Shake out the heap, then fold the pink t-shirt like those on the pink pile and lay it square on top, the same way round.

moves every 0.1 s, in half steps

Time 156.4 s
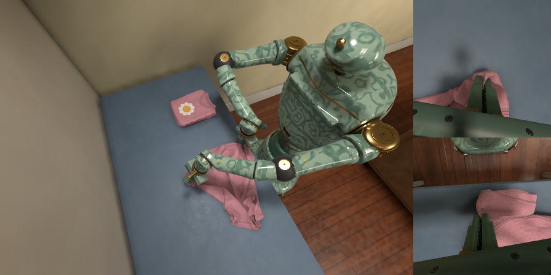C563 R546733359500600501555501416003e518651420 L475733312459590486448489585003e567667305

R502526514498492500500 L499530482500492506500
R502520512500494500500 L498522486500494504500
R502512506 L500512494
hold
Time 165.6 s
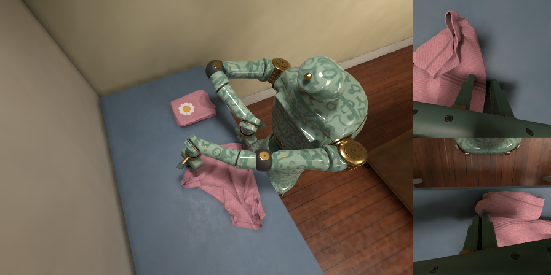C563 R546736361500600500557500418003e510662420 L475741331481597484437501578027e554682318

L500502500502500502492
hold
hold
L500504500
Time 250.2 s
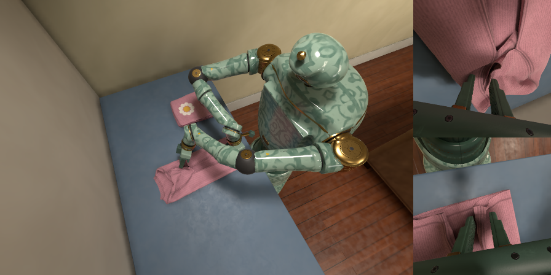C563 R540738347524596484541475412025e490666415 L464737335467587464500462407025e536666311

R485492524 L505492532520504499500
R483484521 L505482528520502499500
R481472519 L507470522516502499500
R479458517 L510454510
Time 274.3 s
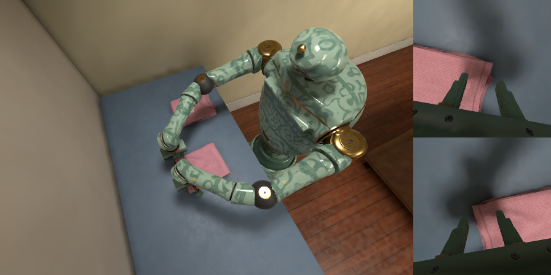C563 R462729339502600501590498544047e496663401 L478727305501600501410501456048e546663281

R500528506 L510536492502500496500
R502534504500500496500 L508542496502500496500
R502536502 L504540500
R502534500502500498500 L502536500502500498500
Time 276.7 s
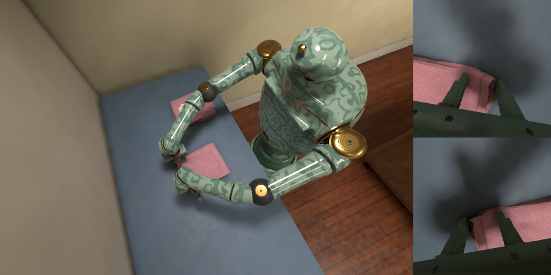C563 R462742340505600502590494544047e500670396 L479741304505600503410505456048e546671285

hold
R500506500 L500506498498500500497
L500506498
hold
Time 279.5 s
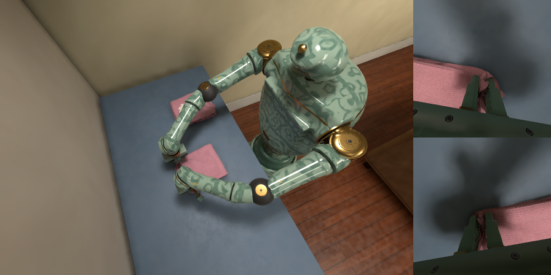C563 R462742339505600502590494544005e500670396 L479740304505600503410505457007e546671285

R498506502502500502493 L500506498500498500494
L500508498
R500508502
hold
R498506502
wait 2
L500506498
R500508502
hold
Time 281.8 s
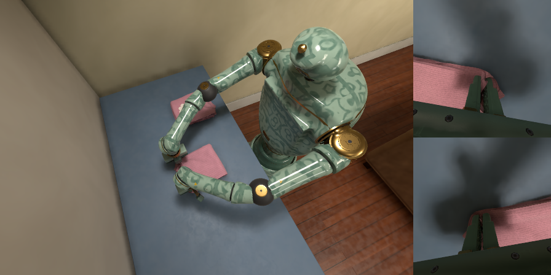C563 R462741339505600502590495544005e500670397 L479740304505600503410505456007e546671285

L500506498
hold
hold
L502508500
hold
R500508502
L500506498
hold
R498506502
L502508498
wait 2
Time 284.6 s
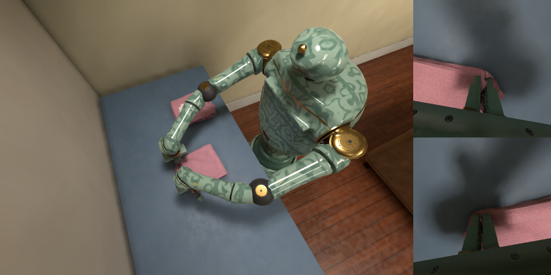C563 R462741339505600502590495544005e500670397 L479740304504600503410505456007e546671285

hold
hold
R500508502
L502508498
hold
R498506502
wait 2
R500500502 L502500498
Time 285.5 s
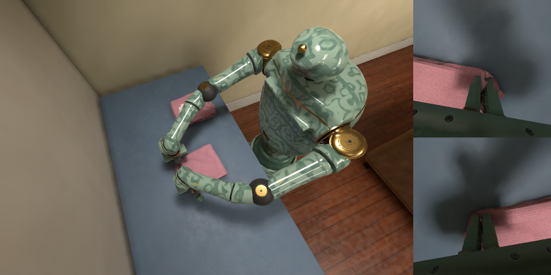C563 R462741339505600502590495544005e500670397 L479740304504600503410505456007e546671285

R500492502 L502494498498500500500
R500480504500500502500 L502484500498500502500
R502470504 L506474500498500502500
R506462504498502504500 L508464502498500502500
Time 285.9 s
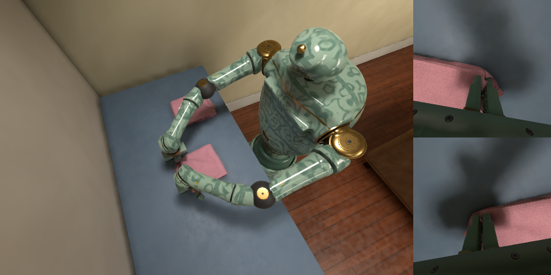C563 R462737340504600502590496544005e498669399 L480736304504600502410504456006e546669282

R508460504 L508462502498500502500
R510458504500500502500 L510460504498500502500
R512458504500500502500 L510460504498500504500
R512462506498500504500 L512462504
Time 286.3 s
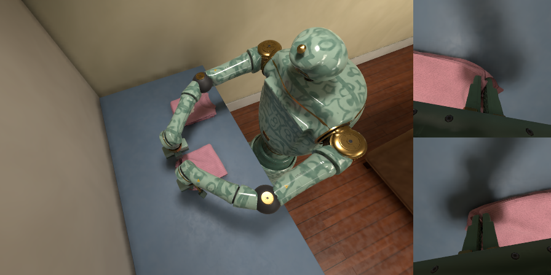C563 R464728341501600501590499543005e495664405 L482728305501600500410501456006e548665278

R512466506 L512466506
R510476506 L510472506500500502500
R508482504500500500500 L508482504
R506490500 L506490502
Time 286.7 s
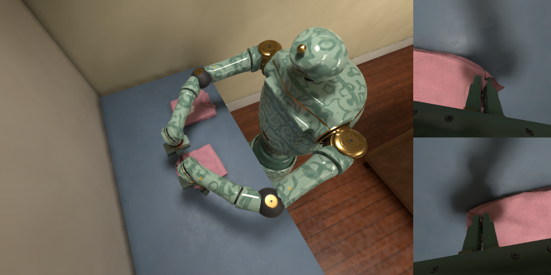C563 R466724342500600500590500544005e493662409 L484723306500600500410500456006e549662275

R504496500
hold
L500500500
hold
hold
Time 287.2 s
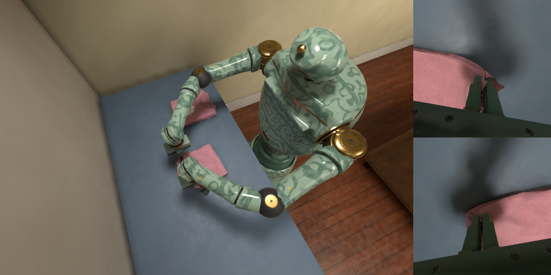C563 R466724342500600500590500544005e493661409 L484723306500600500410500456006e549662275

R506492502 L506490502
R510482504500500502500 L510482504498500502500
R516470509498500504500 L516470507
R520462511 L520464511498500502500
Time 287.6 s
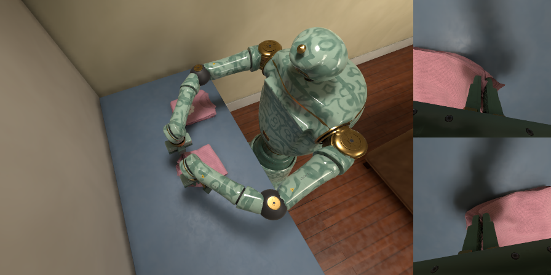C563 R468720343498600499590502544005e492659411 L486719307499600499410499456006e550660273

R524456511498500504500 L522456511498500504500
R526452511498500504500 L524452513498500504500
R526450513498498504500 L526448513500500504500
R526448513498498504500 L526448513500500504500
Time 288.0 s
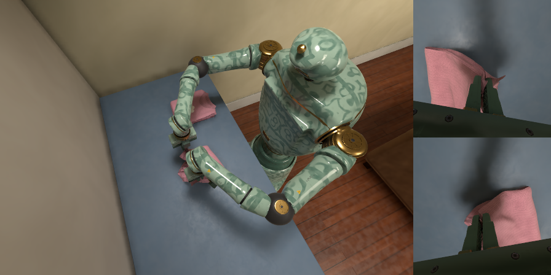C563 R473710345495600498590505544005e491654417 L491709310496600498410495456006e552654269

R524448513498500504500 L524450511498500504500
R526448511498500504500 L524448511498500504500
R526448513498500504500 L526448513498500504500
R526448511498500506500 L526448513496500506500
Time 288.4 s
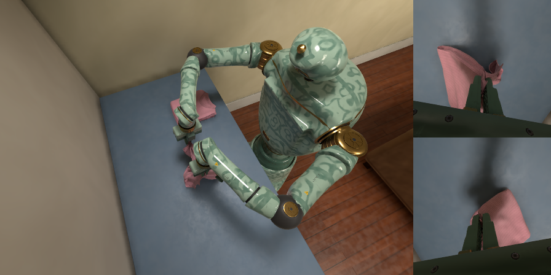C563 R478699348492600496589509544005e490647422 L496698312492600496411491456006e554646266

R526448511498500506500 L524448513496500506490
R526448511498500506500 L524448513498500506500
R522448511498500506500 L522446511498500506500
R520446511498500506500 L520446509496500508500
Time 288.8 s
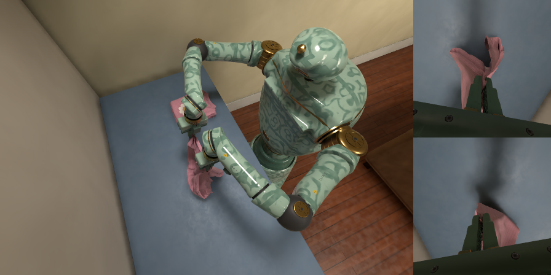C563 R483688350487599494589515544005e490639426 L500688314487599494411486456005e557638265

R516446509496500506500 L514444506496500508500
R512444506496500506500 L512444506496500506500
R510444504498500506500 L508444504498500506500
R508444502498500506500 L506444504498500506500
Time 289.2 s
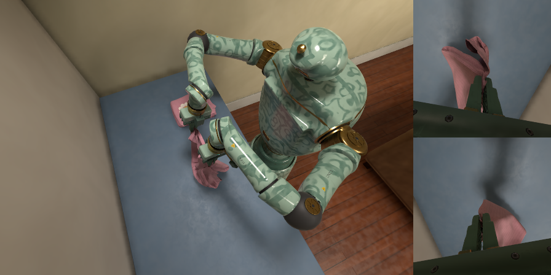C563 R485677351482598491588520543005e492632428 L502676315482598491412480457005e559630265

R506446500498500506500 L504446502498500506500
R504450502498500506500 L504450502496500506500
R502462502498500504500 L502460502
R500472502498500504500 L500472500498500504500
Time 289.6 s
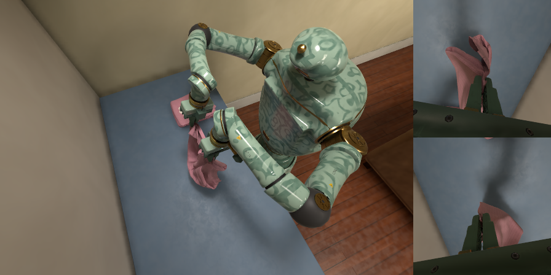C563 R485668351479597489587524543005e494625429 L503667316480597489413477457005e561623266

R500484500 L500486500
hold
hold
hold
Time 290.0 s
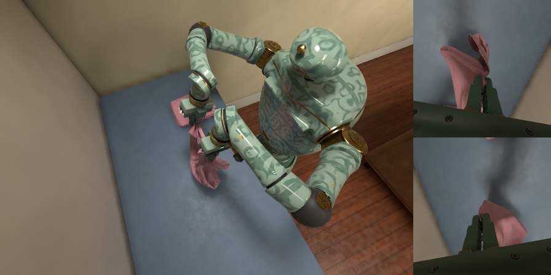C563 R485666351478597489587524543005e494624429 L503666315479597489413476457005e561622266

hold
hold
hold
hold
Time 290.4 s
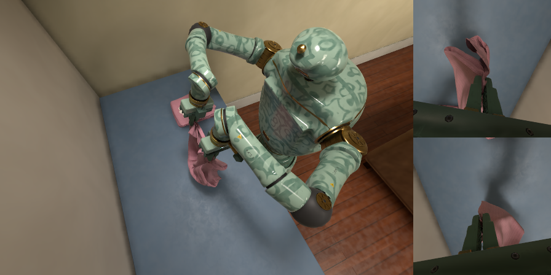C563 R485667351478597489587524543005e494624429 L503666315479597489413476457005e561622266

hold
hold
hold
hold
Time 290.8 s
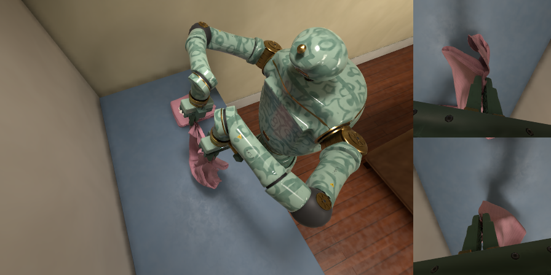C563 R485667351478597489587524543005e494624429 L503666315479597489413476457005e561623266

hold
hold
hold
hold
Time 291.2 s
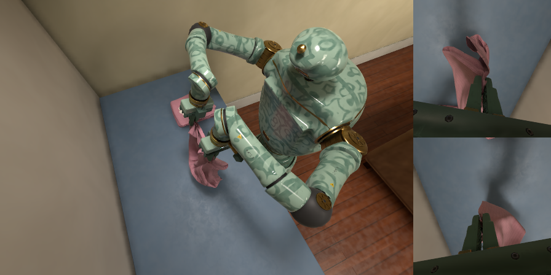C563 R485667351478597489587524543005e494624429 L503666315479597489413476457005e561623266

hold
hold
hold
hold
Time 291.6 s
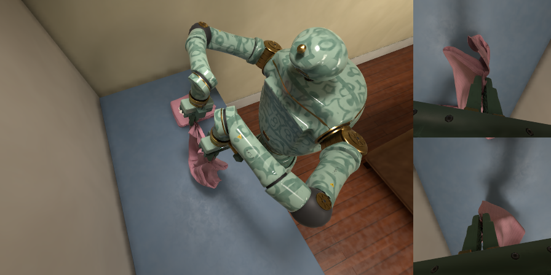C563 R485667351478597489587524543005e494624429 L503666315479597489413476457005e561623266

hold
hold
hold
R504510502500500502500 L502510502498500504500
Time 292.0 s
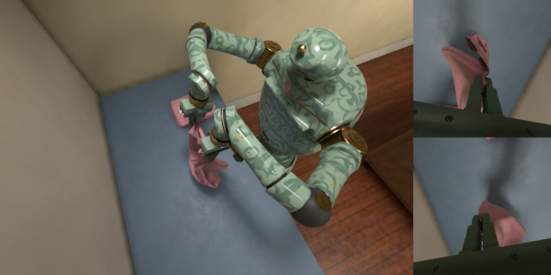C563 R485667351478597489587524543005e494624429 L503666315478597489413476457005e561623266

R504524502498500504500 L504522502498502506500
R506538504498502506500 L504534502498502506500
R506542504496502508500 L504542504496502508500
R508546504496502508500 L506548504496502510500
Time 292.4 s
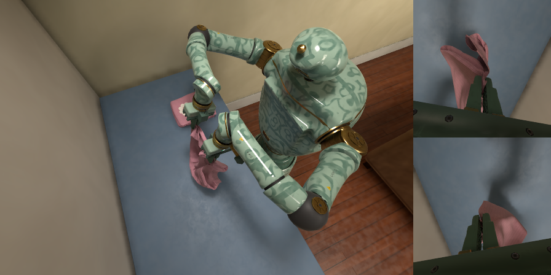C563 R486675352474596487586529541004e493628430 L503674316473596487414470459005e561626265

R506546506496502508500 L506548504496502510500
R506548506496502508500 L506546504496502508500
R508546504496502508500 L506544504496502508500
R506540504498502508500 L506538504498502508500
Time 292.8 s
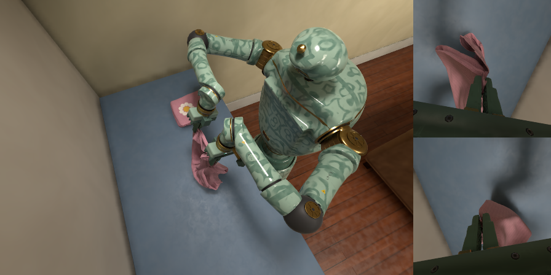C563 R488685353468594485585535539004e491634432 L504684317468593485415464461005e560632263

R506530504498500506500 L506530502498502506500
R502516502 L504516502
hold
hold
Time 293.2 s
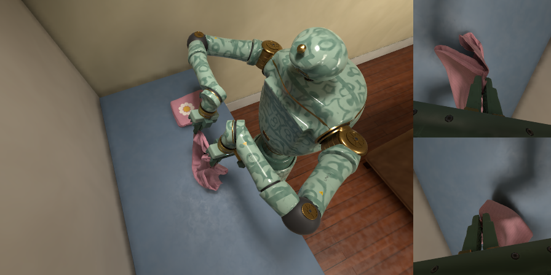C563 R488688353466593484584537539004e491637433 L505687317466593485415463462005e560635263

R502498500
L500498498
R500498500 L498500498
R498498498 L496500498 B499500500
R496500498 L496498498 B497500500
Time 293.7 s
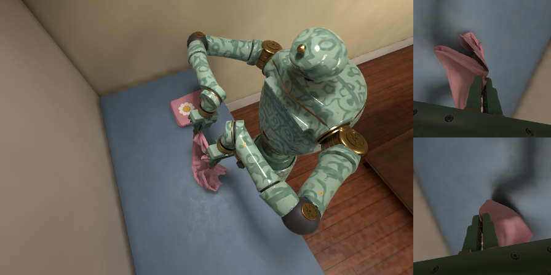C563 R487688353467593484584537539004e491637433 L504687317466593485415463462005e560635263

R494500498 L494498498 B495500500
R492498498 L492498498 B494500500
R488496496 L488498496 B494500500
R484498493 L486498494 B493500500
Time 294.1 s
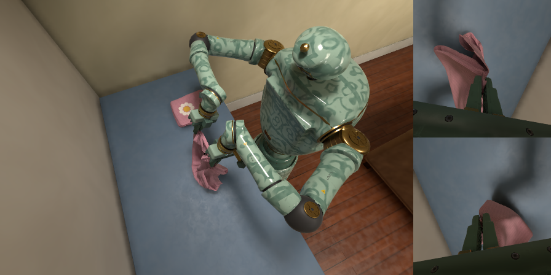C563 R487688353467593484584537539004e493637433 L504687317466593485415463462005e562636264

R484500493 L484500493500500502500 B491500500
R484498493 L482498493 B490500500
R482496493 L482498493 B489500500
R476498491 L478498491 B488500500
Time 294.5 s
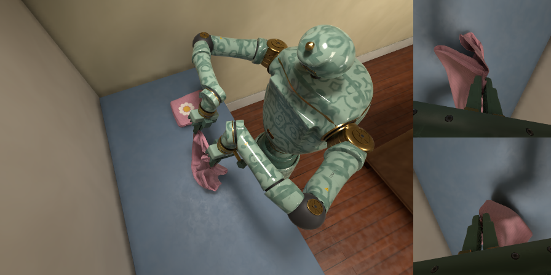C563 R487688353467593484584537539004e496638434 L504687317466593485416463462005e565637266

R476500489 L476500489 B487500500
R476498489 L474498489 B486500500
R474498489 L474498489 B485500500
R472498489 L472498489 B485500500
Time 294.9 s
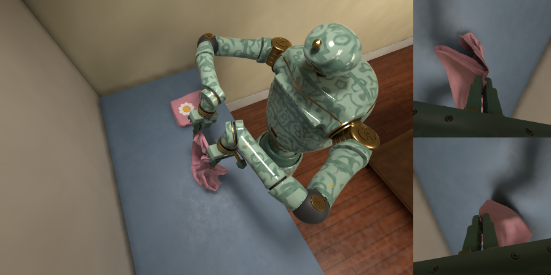C563 R487688353467593484584537539004e502640434 L504687317466593485415463462005e569638269

R470498489 L472498489 B484500500
R468498489 L470498487 B483500500
R470498489 L470498487 B483500500
R470498487 L468498487 B483500500
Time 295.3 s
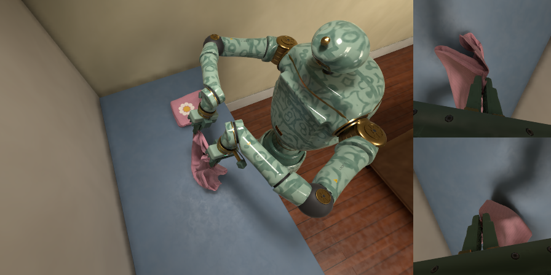C563 R487688353467593484584537539004e508641434 L504687317466593485416463462005e573640273

R468500487 L466500487 B483500500
R466498487 L468498487 B482500500
R468498487 L468496487498500502500 B482500500
R468498487 L468496487 B482500500
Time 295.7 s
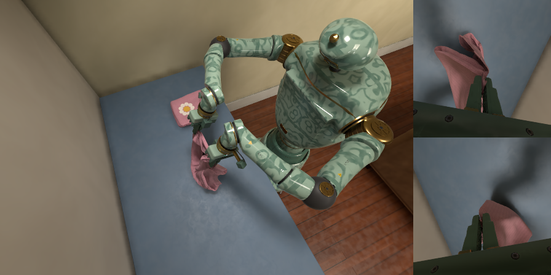C563 R487688353467593484584537539004e514642433 L504687317466593484416462462005e578641278

R468498487 L466500487 B482500500
R466498487 L468500485 B482500500
R468498489 L470498487 B483500500
R470498487 L470496487 B483500500
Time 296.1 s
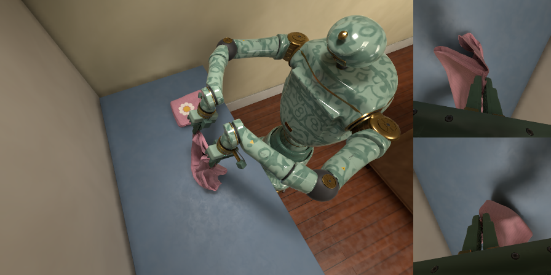C563 R487688353467593485584537539004e522644432 L504687317466593484416462462005e582643284

R470498489 L468498487 B484500500
R470498487 L470498487 B484500500
R470498489 L472498489 B484500500
R474498489 L474498489 B485500500
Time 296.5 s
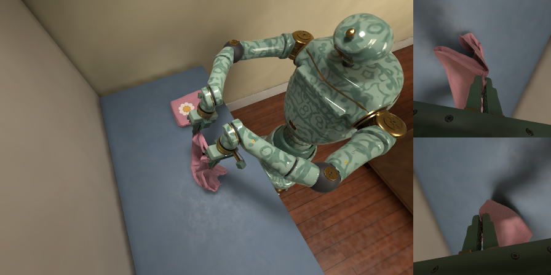C563 R487688353467593484584537539004e528645430 L503687317466593484416462462005e586644290

R474498491 L474498491 B486500500
R476498489 L476498491 B487500500
R476498491 L478498491500500500500 B487500500
R480496491 L480498489 B488500500
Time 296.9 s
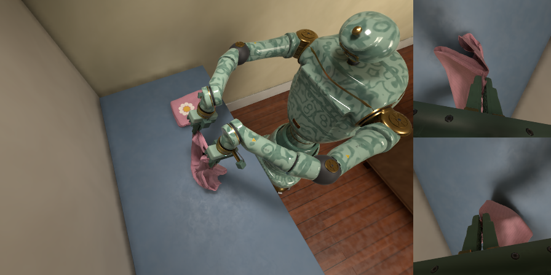C563 R487688353467593484584537539004e535645427 L503687317466593485415463462005e588645296

R482498493 L482498491 B490500500
R484498493 L482498493 B491500500
R484500493 L484500495 B491500500
R488498496 L488498496 B492500500
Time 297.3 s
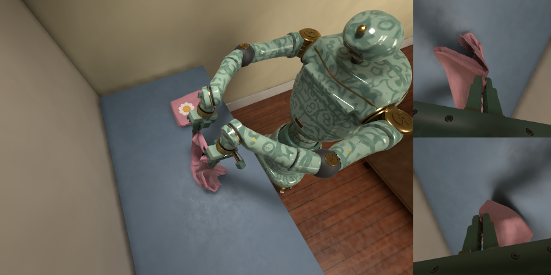C563 R487688353467593484584537539004e539645425 L503687316466593485416463462005e590645301

R492498496 L492496496 B494500500
R492498496 L492498496 B496500500
R492500498 L492500498 B497500500
R496498498 B497500500
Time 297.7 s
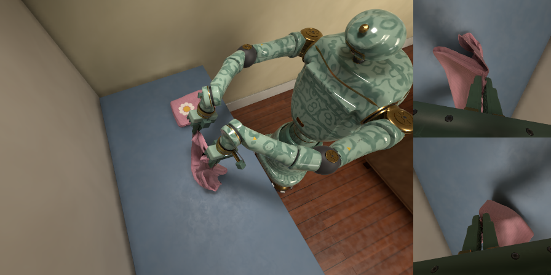C563 R486688353467593484584537539004e542645423 L503687316466593485416463462005e591645304

L500498500
hold
hold
hold
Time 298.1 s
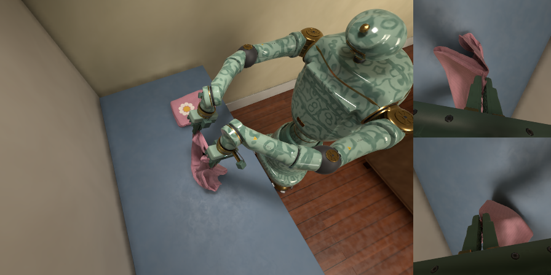C563 R487688353467593484584537539004e543645423 L503687316466593484416462462005e591645304

hold
hold
R506504502 L506504502
R512512506 L512512506
